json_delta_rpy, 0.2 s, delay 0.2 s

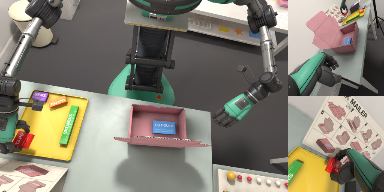R 574 -447 853, 1 -1 -100, 98 -22 1, 47, tips 14 22 124, 24 83 125, 6 85 125, -10 41 58, -21 40 52. L 416 296 851, 10 -10 -99, -64 76 -14, 26, tips 15 -26 125, 21 -68 125, 4 -67 126, -12 -67 121, -27 -70 109. Base. Camera 680 -75 1524, -43 7 -90, -6 99 10

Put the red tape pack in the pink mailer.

{"right": {"position": {"x": -4.5, "y": 11.7, "z": 0.6}, "rotation": {"roll": -0.1, "pitch": 0.0, "yaw": 0.5}, "grip": 0.34}}
